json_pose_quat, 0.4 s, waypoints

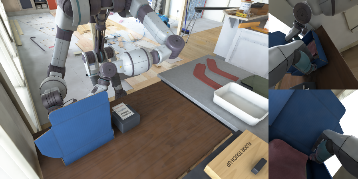R 619 -501 79, 59 -11 -80, 80 -8 60, 2, tips 21 41 154, 24 74 154, 8 54 93. L 483 -301 65, 23 4 -97, -18 98 -1, 0, tips 22 -42 153, 25 -67 155, 9 -56 79. Base. Camera 1116 -518 736, -63 47 -61, 58 82 3
{"right": {"position": [0.619, -0.501, 0.079], "rotation": [0.250, 0.708, 0.631, 0.194], "gripper": 0.002, "thumb": [0.021, 0.041, 0.154], "index": [0.024, 0.074, 0.154], "middle": [0.008, 0.054, 0.093]}, "left": {"position": [0.483, -0.301, 0.065], "rotation": [0.119, -0.090, 0.989, 0.008], "gripper": 0.000, "thumb": [0.022, -0.042, 0.153], "index": [0.025, -0.067, 0.155], "middle": [0.009, -0.056, 0.079]}, "base": [0.000, 0.000, 0.000]}

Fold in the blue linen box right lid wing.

{"right": {"position": [0.623, -0.496, 0.079], "rotation": [0.247, 0.701, 0.639, 0.198], "gripper": 0.003, "thumb": [0.021, 0.042, 0.153], "index": [0.023, 0.075, 0.155]}, "left": {"position": [0.484, -0.299, 0.064], "rotation": [0.121, -0.098, 0.988, 0.013], "thumb": [0.025, -0.051, 0.151], "index": [0.027, -0.056, 0.152], "middle": [0.009, -0.056, 0.078]}}
